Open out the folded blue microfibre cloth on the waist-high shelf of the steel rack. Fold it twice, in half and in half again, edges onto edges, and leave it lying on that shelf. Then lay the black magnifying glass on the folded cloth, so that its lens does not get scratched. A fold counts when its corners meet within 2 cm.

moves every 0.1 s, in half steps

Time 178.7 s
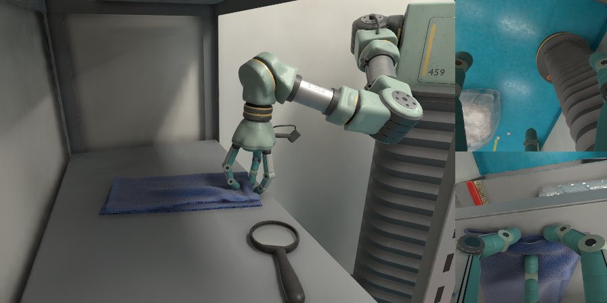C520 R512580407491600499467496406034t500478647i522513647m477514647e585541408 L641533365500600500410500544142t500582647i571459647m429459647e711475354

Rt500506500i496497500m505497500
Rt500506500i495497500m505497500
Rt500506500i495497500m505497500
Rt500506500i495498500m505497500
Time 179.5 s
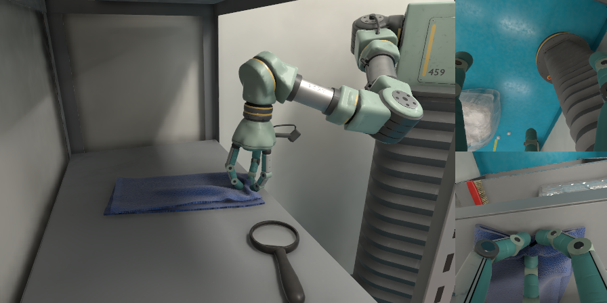C520 R512580407491600499467496406013t500491647i513507647m484509648e585541408 L641533365500600500410500544142t500582647i571459647m429459647e711475354

Rt500507499i494497499
Ri493496499
Rt500503498i495497498
Rt500508496i491494495m509495496
Rt500513493i485491491m515491493
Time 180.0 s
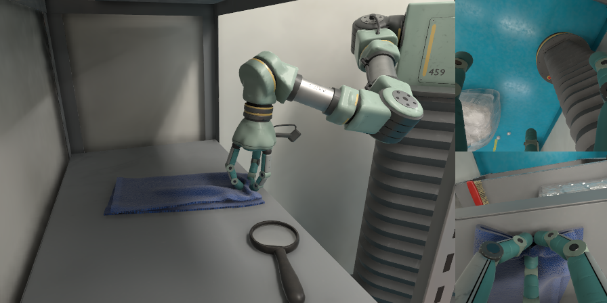C520 R513580407491600499467496406009t500493648i510507648m484510647e585541408 L641533365500600500410500544142t500582647i571459647m429459647e711475354

Rt500517490i481488487m519489489
Rt500516491
R501500502m516490491
Ri483487488
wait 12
R501496502
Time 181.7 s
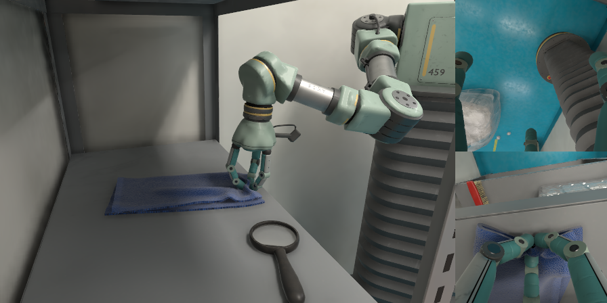C520 R512580407491600499467496406005t500495647i508508647m487508646e585541408 L641533365500600500410500544142t500582647i571459647m429459647e711475354

R493480501
R483458499
R476444500
R476442500m515491491
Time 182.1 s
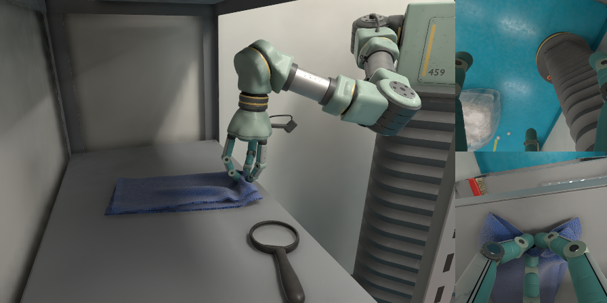C520 R510573406492600499467496406004t500496647i508508647m488508646e582536406 L641533364500600500410500544142t500582647i571459647m429459647e711475354

R486460502
hold
hold
hold
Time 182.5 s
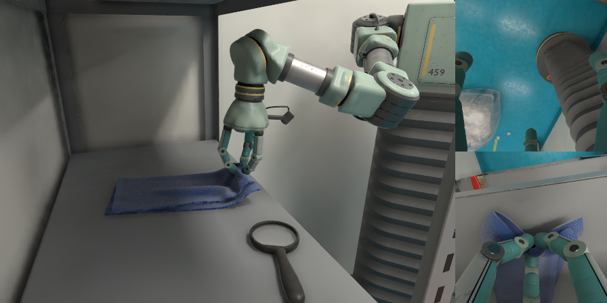C520 R508570406492600499467496406004t500496647i508508647m488508646e580532405 L641533365500600500410500544142t500582647i571459647m429459647e711475354

hold
hold
hold
R500496503
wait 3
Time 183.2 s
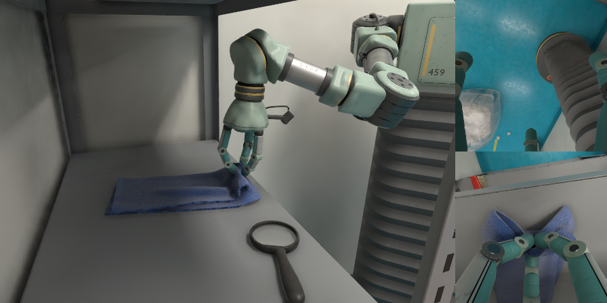C520 R508570406492600499467496406004t500496647i508508647m488508646e580532405 L641533365500600500410500544142t500582647i571459647m429459647e711475354

R479486500492500509500e491500502
R458474497486500517500e478506508
R436462497477500525500e468512515
R426458497475500529500
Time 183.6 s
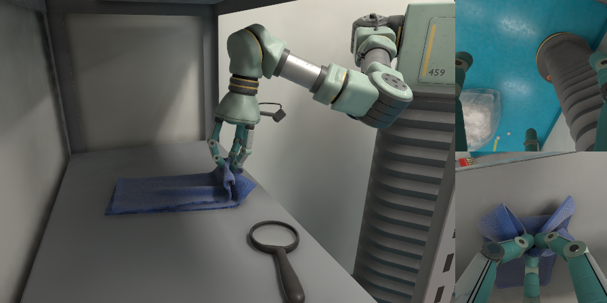C520 R500566405481598490468484407004t500496647i508508647m488508646e577532406 L641533365500600500410500544142t500582647i571459647m429459647e711475354

R421456497472500532500
R417456495475500532500
R408460492478500527500
R400472491484500519500
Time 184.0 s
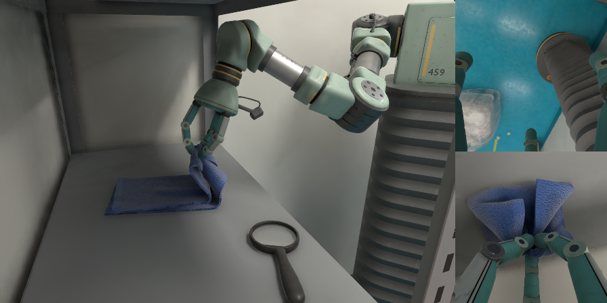C520 R484558403464590476472465410004t500496647i508508647m488508646e569536411 L641533365500600500410500544142t500582647i571459647m429459647e711475354

R397492488497500503500
R400510488508500488500
R411520489516502479500
R428522493517502477500
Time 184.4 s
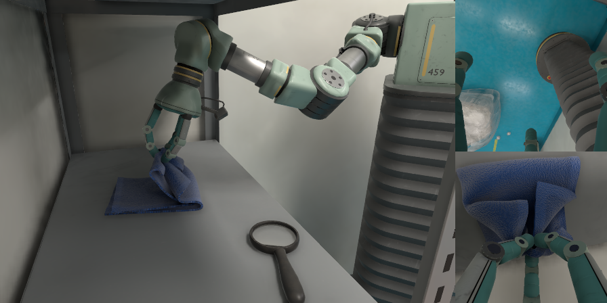C520 R466561400471594481469472409004t500496647i508508647m488508646e551531419 L641533365500600500410500544142t500582647i571459647m429459647e711475354

R456514498513502484500
hold
hold
hold
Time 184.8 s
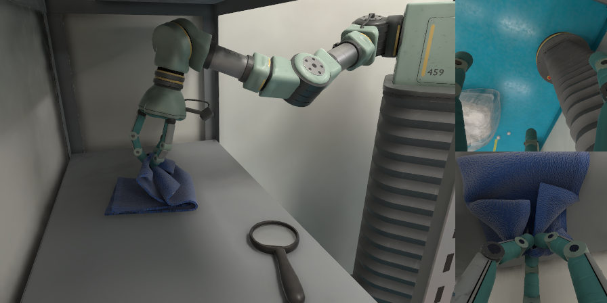C520 R462562400476596485468478408004t500496647i508508647m488508646e542525424 L641533365500600500410500544142t500582647i571459647m429459647e711475354

hold
hold
hold
hold
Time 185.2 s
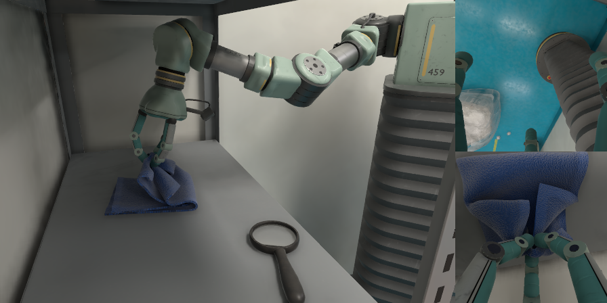C520 R462562400476596485468477408004t500496647i508508647m488508646e543525424 L641533365500600500410500544142t500582647i571459647m429459647e711475354

R507496502
R507496502
hold
hold
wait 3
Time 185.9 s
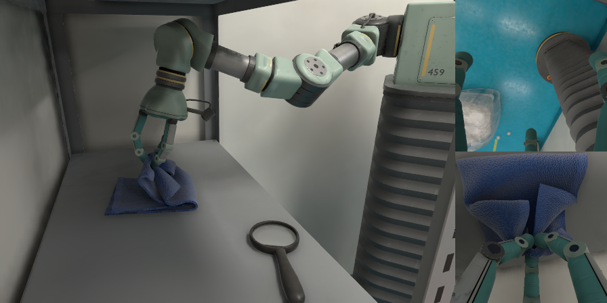C520 R462562400476596485468477408004t500496647i508508647m488508646e543525424 L641533365500600500410500544142t500582647i571459647m429459647e711475354

R482510500497500505500
R461526497493500511500
R446538496492500515500
R446538496492500515500
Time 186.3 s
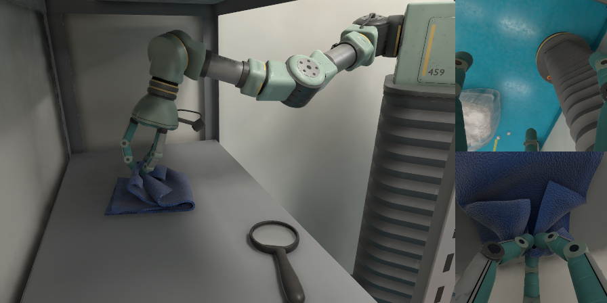C520 R455567399470594482469473409004t500496647i508508647m488508646e540526427 L641533365500600500410500544142t500582647i571459647m429459647e711475354

R465524499
R484508500
hold
R506494500
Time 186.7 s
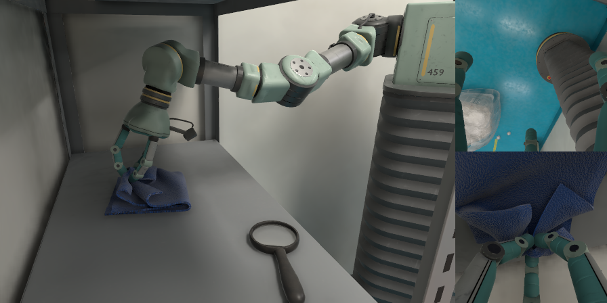C520 R451570399467592480470470409004t500496647i508508647m488508646e538526429 L641533365500600500410500544142t500582647i571459647m429459647e711475354

R507494502498500501500
hold
hold
hold
R501496502t500514492i484488488m514491491
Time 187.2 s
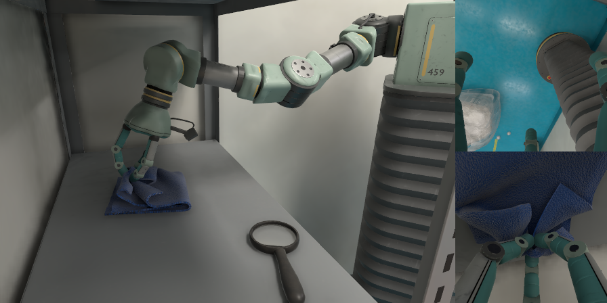C520 R451570399467592480470470410004t500496647i508508647m488508646e538526429 L641533365500600500410500544142t500582647i571459647m429459647e711475354

R498494501t500504496i492492493m507495495
Rt500485499i509502498m493503499
R501492502t500476500i520508500m484508501
R503490503t500472501i522511501m482511502
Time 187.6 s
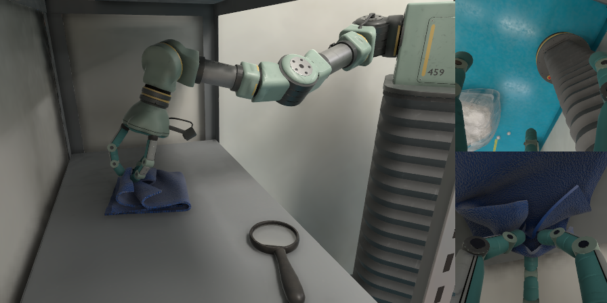C520 R451569398467592480470470410030t500478646i520511646m479512646e537525430 L641533365500600500410500544142t500582647i571459647m429459647e711475354

R503488503t500482500i515508501m487507501
R503486503t500492500m495503500
R504480502i501501500
R503462503498500504500
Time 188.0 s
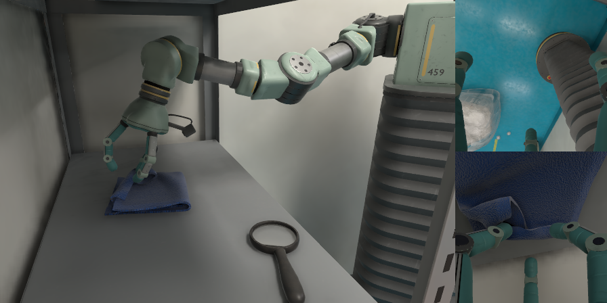C520 R450567398467592480470470410052t500465647i529517647m471517646e537524429 L641533365500600500410500544142t500582647i571459647m429459647e711475354

R507446502495500510500
R530448501494498508500t500501500
R560462496
R580482495499498498500
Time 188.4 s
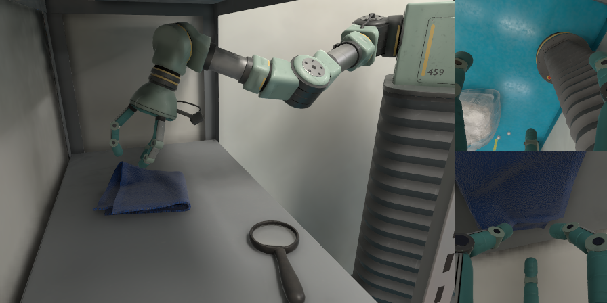C520 R456559398464590477472465410052t500466647i529517647m471517646e543526424 L641533365500600500410500544142t500582647i571459647m429459647e711475354

R587492494502498496500
R580498495502498493500
R570500495502498493500
R544500499
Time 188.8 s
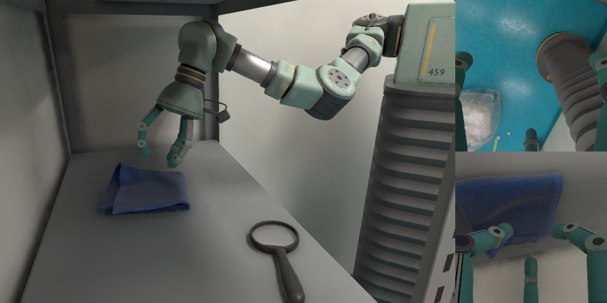C520 R469559397467591477472467410052t500466647i529517647m471517646e553530417 L641533365500600500410500544142t500582647i571459647m429459647e711475354

R523498502
hold
hold
hold
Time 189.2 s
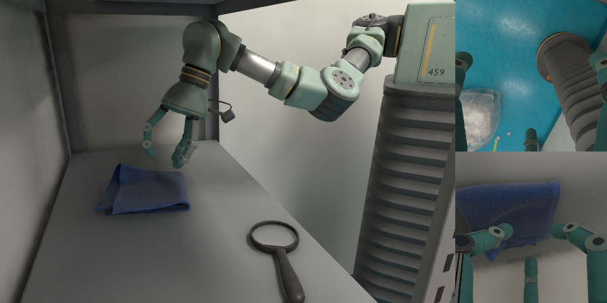C520 R471560397467592477472467410052t500466647i529517647m471517646e556531416 L641533365500600500410500544142t500582647i571459647m429459647e711475354

hold
hold
hold
R501496502
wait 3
R487510509509500492500t500496500i504502500m496502500
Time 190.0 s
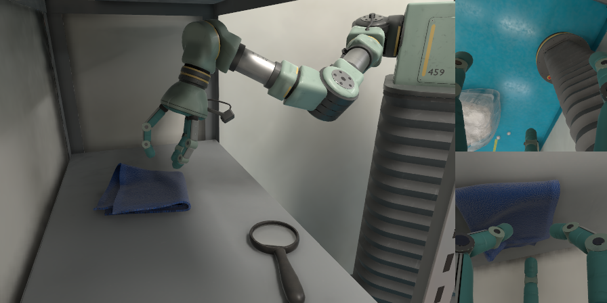C520 R471560397467592477472468410052t500466647i529517647m470517646e555531416 L641533365500600500410500544142t500582647i571459647m429459647e711475354

R473524515518502484500t500487500i511506500m489506500
R461536523523502478500t500482500i516509500m484509500
R460542524525502476500
R466542521521502479500
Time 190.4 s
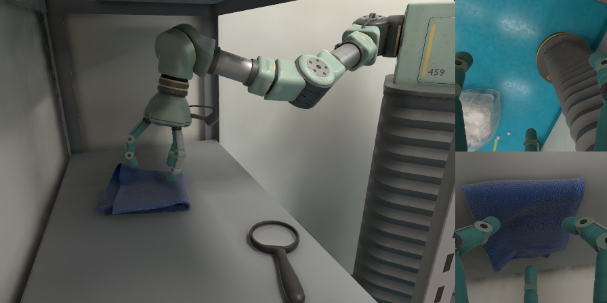C520 R464567400480598491468485407086t500449647i544525647m456525647e544525423 L641533365500600500410500544142t500582647i571459647m429459647e711475354

R477542517517502486500t500497500
R491536511509502492500
R500530506
R505524503
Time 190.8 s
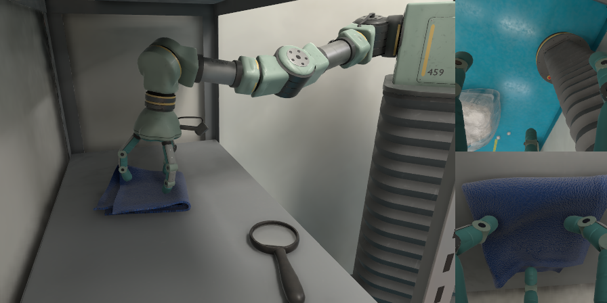C520 R461574402485599497466493406089t500447647i545526647m454526646e535521430 L641533365500600500410500544142t500582647i571459647m429459647e711475354

R507524502
R505518503
hold
hold
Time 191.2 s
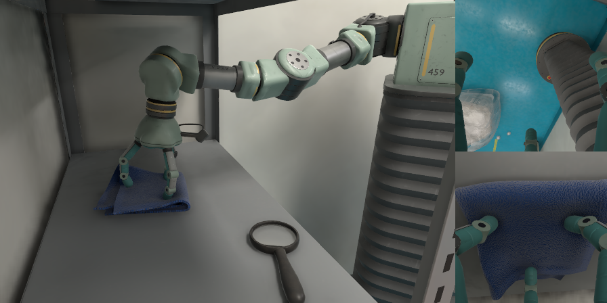C520 R461577402485599497466492406089t500447647i546526647m454526646e535522431 L641533365500600500410500544142t500582647i571459647m429459647e711475354

hold
R523502515502492493500
R541504526504484486500
R553506534506474482500i501500500
R554504535506466482500
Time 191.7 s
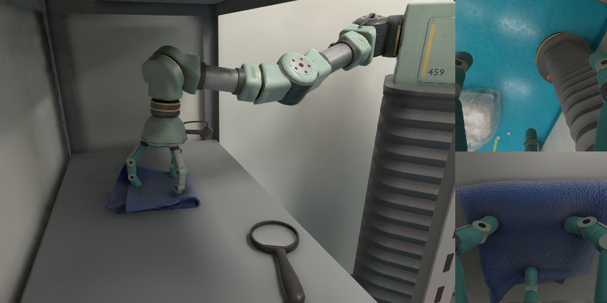C520 R466577405492600498473496404089t500448647i545527646m454526646e538526429 L641533365500600500410500544142t500582647i571459647m429459647e711475354

R548504535505460485500i502499500
R541502533505458488500
R533502529503456492500
R528502529503456495500i502499500e515522495
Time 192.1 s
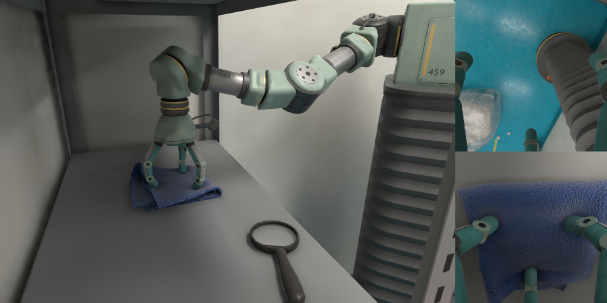C520 R473578410499600500498500400089t500448647i545527646m454526646e541530427 L641533365500600500410500544142t500582647i571459647m429459647e711475354

R523502527500456497500
R521500527502456499500t500498500m500501501
R519500526502454499500
R519500526502454499500m501501501
